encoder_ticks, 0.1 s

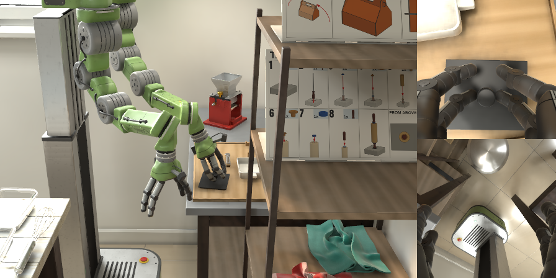R joints 52 -29 79 54 134 129 -138, 315 -494 87, 0 0 -100, -76 -65 0, 126, tips 18 -74 147, 18 74 147, -18 74 147, -18 -74 147. L joints -54 10 46 35 6 -86 163, 480 -219 44, 43 -6 -90, -15 -99 -1, 22, tips 19 18 147, 18 -20 147, -18 -19 147, -18 19 147. Torso joints 809. Base. Camera 429 -1801 869, 1 92 -40, 100 0 2
2635,1716,2943,2657,3572,3511,476,126,18,-74,147,18,74,147,-18,74,147,-18,-74,147,1433,2160,2569,2444,2116,1065,3906,22,19,18,147,18,-20,147,-18,-19,147,-18,19,147,809,0,0,2048

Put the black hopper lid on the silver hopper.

2635,1716,2942,2657,3572,3511,476,126,18,-74,147,18,74,147,-18,74,147,-18,-74,147,1433,2161,2569,2444,2116,1065,3906,9,19,12,144,18,-9,143,-18,-8,143,-18,8,143,809,0,0,2048
